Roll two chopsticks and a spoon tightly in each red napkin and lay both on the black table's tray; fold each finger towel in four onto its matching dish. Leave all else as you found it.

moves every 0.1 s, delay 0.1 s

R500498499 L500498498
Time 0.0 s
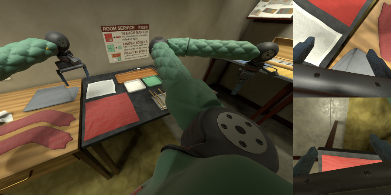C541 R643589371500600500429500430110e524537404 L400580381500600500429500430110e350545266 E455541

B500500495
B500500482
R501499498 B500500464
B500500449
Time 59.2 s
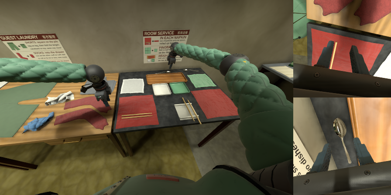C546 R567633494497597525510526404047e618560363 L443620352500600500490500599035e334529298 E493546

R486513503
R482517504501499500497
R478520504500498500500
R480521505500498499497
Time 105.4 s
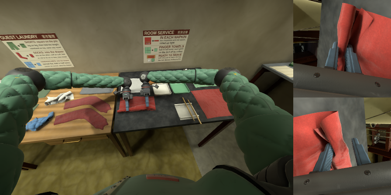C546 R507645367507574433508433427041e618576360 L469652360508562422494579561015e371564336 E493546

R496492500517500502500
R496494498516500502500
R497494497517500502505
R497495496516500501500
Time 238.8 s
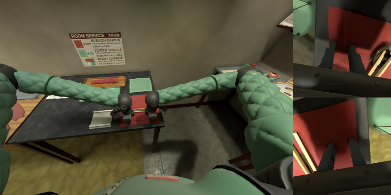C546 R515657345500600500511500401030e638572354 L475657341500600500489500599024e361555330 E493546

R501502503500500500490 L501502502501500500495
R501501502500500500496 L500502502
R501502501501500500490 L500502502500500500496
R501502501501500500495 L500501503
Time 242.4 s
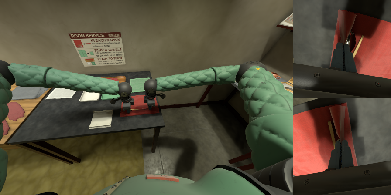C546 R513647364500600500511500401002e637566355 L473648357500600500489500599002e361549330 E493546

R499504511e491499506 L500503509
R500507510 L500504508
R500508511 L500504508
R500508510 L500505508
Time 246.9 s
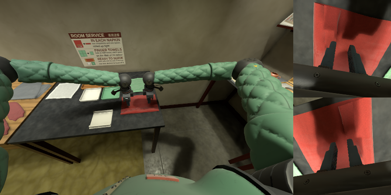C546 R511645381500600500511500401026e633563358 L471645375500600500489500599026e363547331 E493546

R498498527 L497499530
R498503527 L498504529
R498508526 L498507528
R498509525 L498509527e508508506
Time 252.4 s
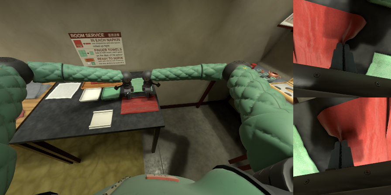C546 R509653400500600500512500401002e626568360 L469654395500600500489500599002e370553336 E493546

R503487484 L502486485
R503487484 L503487484
R503489483 L503490483
R503491482 L503491483
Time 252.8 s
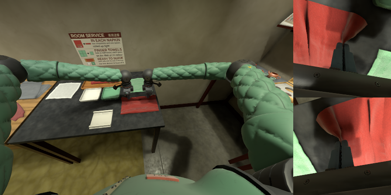C546 R510648394500600500511500401002e629566359 L470648389500600500489500599002e367550334 E493546

R503493480 L503493482e492496494
R504495479e497496502 L503494481
R504496479e497496502 L503496480
R503496480e498500501 L503497480
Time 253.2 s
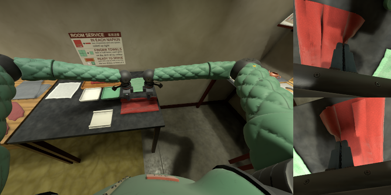C546 R510644386500600500511500401002e632563358 L471644382500600500489500599002e365546333 E493546

R503497479e497502501 L503497481
R504498479 L503497481
R504498479 L504498480
R504498479 L503498480
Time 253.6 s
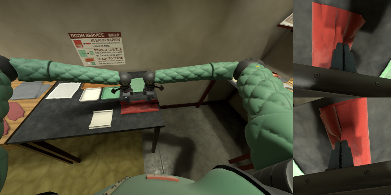C546 R511644378499600500511500401002e635563357 L471644374500600500489500599002e363546332 E493546

R503499479 L503498480
R503499479 L503499480
R504500479 L503500481
R504500479 L504500480499500500500e493500495
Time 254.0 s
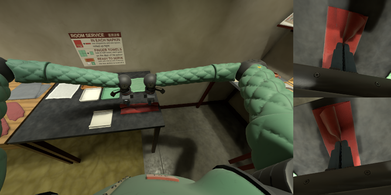C546 R512643370499600500511500401002e637564355 L472643367500600500489500599002e362546330 E493546

R504501479 L504500480
R503500479 L503500480
R504501479 L503501480
R503501479e495502503 L503501480
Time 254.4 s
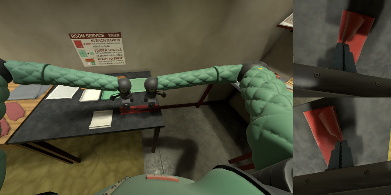C546 R513644361499600500511500401002e638565354 L473644359500600499489501599002e361547330 E493546

R504502479e494502503 L503502481
R503503479e493501504 L503503481
R504503479e494502503 L503503480
R504504480e493504503 L503503480
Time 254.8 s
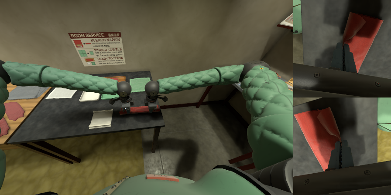C546 R514644353499600500511500401002e639564354 L474644351500600499489501599002e360547329 E493546

R504504481e494507502 L503503482
R503503484 L503503484
R502502488 L502503488
R502503491 L502502491
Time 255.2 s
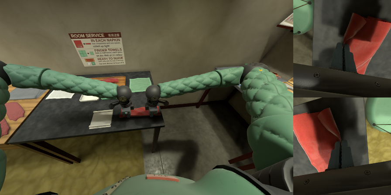C546 R515646346499600500511500401002e640566353 L475646344500600499489501599002e360549329 E493546

R502502494 L501501495
hold
hold
R501499500
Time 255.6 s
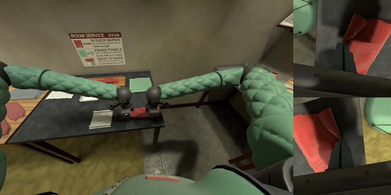C546 R515646344499600500511500401002e640567353 L475646343500600499489501599002e360550329 E493546

hold
R501501499 L501501498
R501503497 L502502497
R501504495500500499500 L502504495501500500500
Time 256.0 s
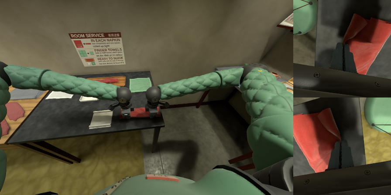C546 R515646344499600500511500401002e640567353 L475647343500600499489501599002e360550329 E493546

R501505494 L502506494
R501507494 L502508493e496504497
R501509494 L502509493
R501511495 L502510495
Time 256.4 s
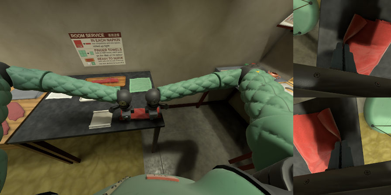C546 R515649342500600500511500401002e639569353 L475649340500600500489500599002e360551329 E493546

R501512496 L502511496
R502511497 L501511497
R502509498 L501509498
R501507498 L501507498
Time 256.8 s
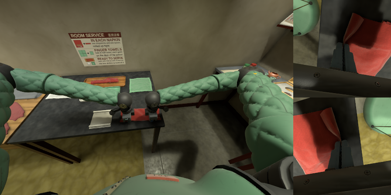C546 R515653341500600500511500401002e639572353 L476653339500600500489500599002e361554330 E493546

R501505498 L501505498
hold
hold
hold
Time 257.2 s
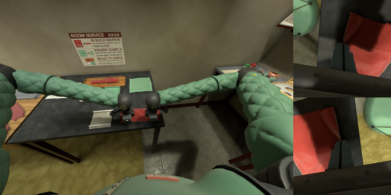C546 R515655341500600500511500401002e639573353 L475655339500600500489500599002e361555330 E493546

R501500499500500500514 L502500500500500500514
hold
L501500499
hold
hold
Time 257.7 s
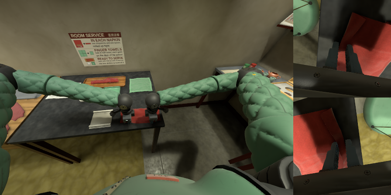C546 R515655341501600500511500401016e638573353 L476655339500600500489500599016e361555330 E493546

hold
R501500500
hold
hold
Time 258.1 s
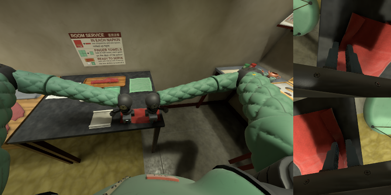C546 R515655341501600500511500401016e638573353 L476655339500600500489500599016e361555330 E493546

hold
R501496499 L501495499
R501490498500500501505e494494504 L501489498501500500505
R500484499e494490505 L499482498
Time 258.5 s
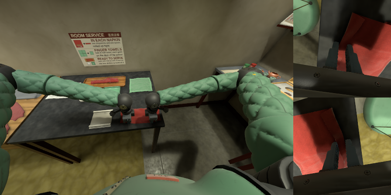C546 R515654341500600500511500401016e639573353 L476654339500600500489500599016e361555330 E493546

R499480501501500501516e493487506 L497478499501500501513
R495482508e490489508 L490476505505500501500
R492486515500500500511 L484475510508500501509
R489490520 L479477514510500501500
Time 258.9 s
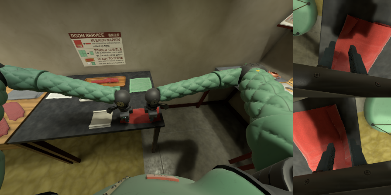C546 R513647343499600500511501401042e638568354 L472645340499600505489495599038e358549328 E493546

R488492521500500500504 L479478516511500501505e477484476
R488495519 L482481517512500502500
R489498519500500500503 L484483517514500502504
R489501517 L485487517515500502500
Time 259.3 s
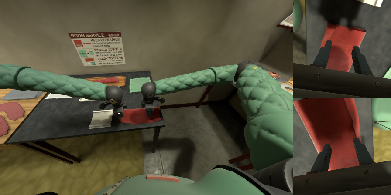C546 R509644351500600500511500401050e634565357 L464636347498598521489479597047e351542320 E493546

R488503516500500500503 L485489518515500502504
R488504516 L486490519516500502500
R488504516 L486491519516500502503e486501483
R489504514 L489492517514500502500
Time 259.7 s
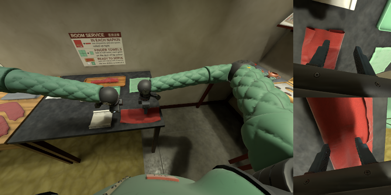C546 R503645359500600499511499401053e629566360 L458632355495591542490458590054e346541314 E493546

R491504512501500501503 L490492515512500502500
R494503508 L493494511510500501500
R496501506 L495495507507500501500
R498501503500500500500 L498497503
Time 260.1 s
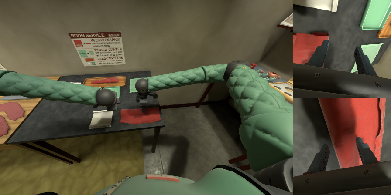C546 R500646363499600500511500401056e625567361 L454629361494583556491444582054e343542311 E493546

hold
hold
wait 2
R501502499
R501504499
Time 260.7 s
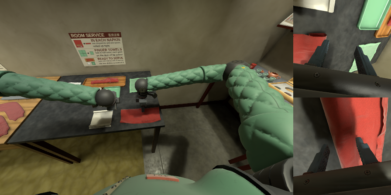C546 R499647364500600500511500401056e625568362 L453629361493582557491443581054e342542310 E493546

R502506499
R502506499
R501506499
R501506499
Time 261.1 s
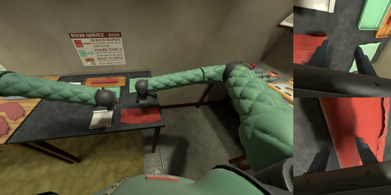C546 R499649364500600500511500401056e625569361 L453629361493582557491443582054e342542310 E493546

R501506499e490502504
R502506499e490500504
R501505499e490502504
R501505499
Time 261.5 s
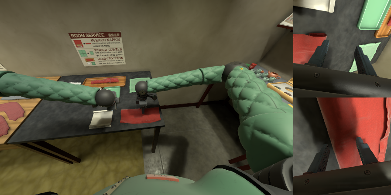C546 R499651364500600500511500401056e624569362 L453629361493582557491443582054e342542310 E493546

R501506499
R501506500
R501506499
R502506499
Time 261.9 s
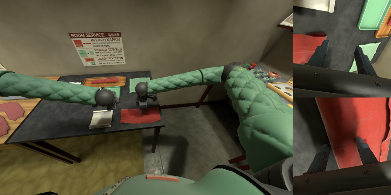C546 R499654364500600500511500401056e624570362 L453629361493582557491443582054e342542310 E493546

R502506499
R501504499
hold
R501500499
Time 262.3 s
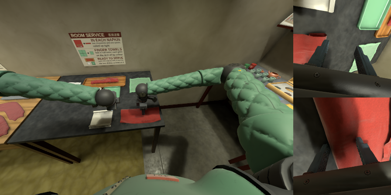C546 R499656364500600500511500401056e624572361 L453629361493582557491443582054e342542310 E493546

hold
R501500499501500500497
R501500498
R501500497
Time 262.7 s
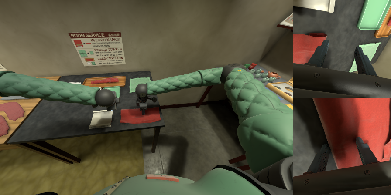C546 R499656363500600501511501401056e624572361 L453629361493582557491443582054e342542310 E493546

R502499497500500500497
R502499497
R501500497500500500497
R501500496
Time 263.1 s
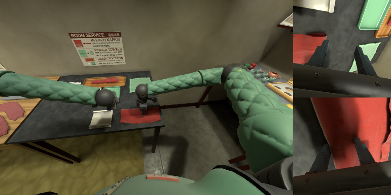C546 R500656362500600501511501401047e624572361 L453629361493582557491443582054e342542310 E493546

R501500496500500500497
R502500496
R501500496500500500497
R501500496
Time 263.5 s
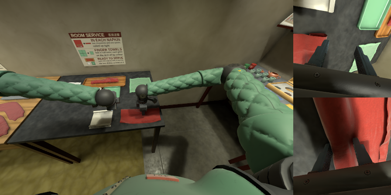C546 R500656361500600501511501401041e624572361 L453629361493582557491443582054e342542310 E493546

R501500496500500500497
R502500496
R502500497500500500497
hold
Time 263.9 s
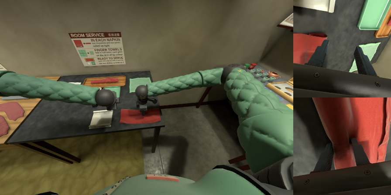C546 R500656360500600500511500401036e624572361 L453629361493582557491443582054e342542310 E493546

R501500499500500500497
hold
R501499500500500500497
hold
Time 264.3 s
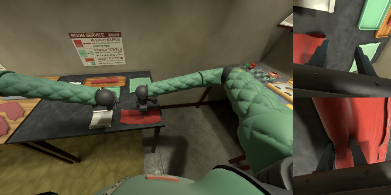C546 R500656360500600500511500401030e624572361 L453629361493582557491443582054e342542310 E493546

R501500500500500500497
R501500499
R501500499500500500497
hold
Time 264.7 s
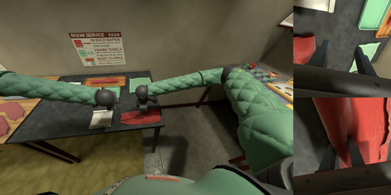C546 R500656360500600500511500401024e624572361 L453629361493582557491443582054e342542310 E493546

hold
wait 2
R501500499500500501497
hold
R501500499500500500497
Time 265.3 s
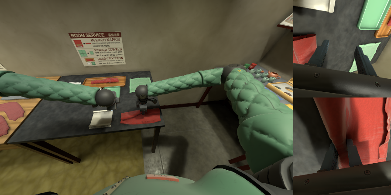C546 R500656360500600500511500401021e624572361 L453629361493582557491443582054e342542310 E493546

hold
R501500499500500500497
hold
R501500500500500500497
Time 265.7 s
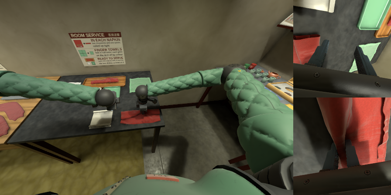C546 R500656360500600500511500401015e624572361 L453629361493582557491443582054e342542310 E493546

hold
R501500499501500500497
hold
R501499499500500500497
